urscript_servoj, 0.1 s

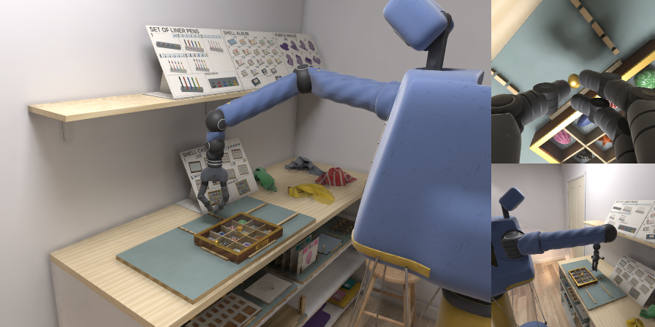R joints 97 26 -114 94 -68 5 -59, 805 -102 107, 1 1 -100, -80 -60 -1, 4, tips 0 -14 176, 15 15 178, -15 8 176. Torso joints 784. Base. Camera -80 1105 772, 50 -81 -30, -85 -53 3
servoj([1.7015, 0.4458, -1.9973, 1.6339, -1.1813, 0.0857, -1.0322])
rq_move(249)
set_thumb([0.000, -0.014, 0.176])
set_index([0.015, 0.015, 0.178])
set_middle([-0.015, 0.008, 0.176])
set_torso([0.784])
set_base([0.000, 0.000, 0.0000])

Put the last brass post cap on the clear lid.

servoj([1.6718, 0.4843, -1.9459, 1.6767, -1.2288, 0.0473, -0.6235])
rq_move(255)
set_thumb([0.000, -0.011, 0.175])
set_index([0.015, 0.011, 0.176])
set_base([0.000, 0.000, -0.0004])
